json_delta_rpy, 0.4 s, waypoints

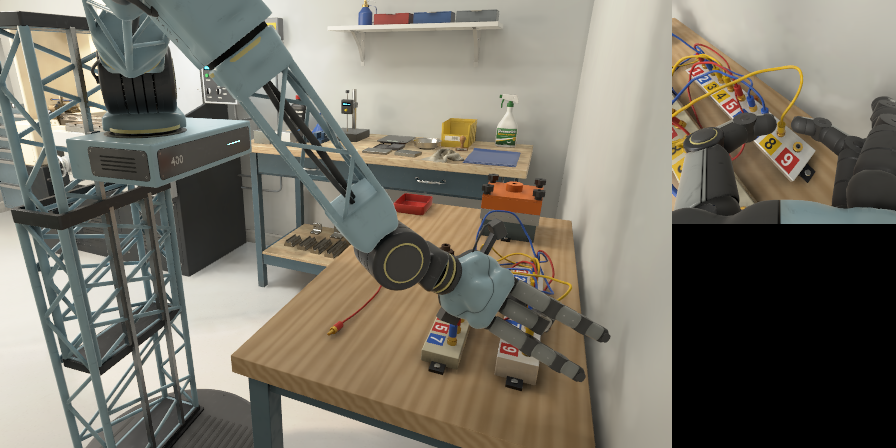R 834 -78 976, 71 52 -47, 59 -81 0, 18, tips 0 -22 158, 30 115 164, 0 19 160, -30 121 160. Base. Camera 752 -765 1350, -31 88 -35, 94 33 0

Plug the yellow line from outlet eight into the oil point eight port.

{"arm": {"position": {"x": -22.2, "y": 2.7, "z": 50.0}, "rotation": {"roll": -2.9, "pitch": 3.5, "yaw": -4.3}, "grip": 0.16, "thumb": {"thumb_x": 0.0, "thumb_y": -4.8, "thumb_z": 0.0}, "index": {"index_x": 0.0, "index_y": 9.7, "index_z": -7.1}, "middle": {"middle_x": 0.0, "middle_y": 3.6, "middle_z": 0.4}, "ring": {"ring_x": 0.0, "ring_y": 3.3, "ring_z": -3.1}}, "base": {"forward": -0.1, "left": 0.0, "turn_left": 0.0}}
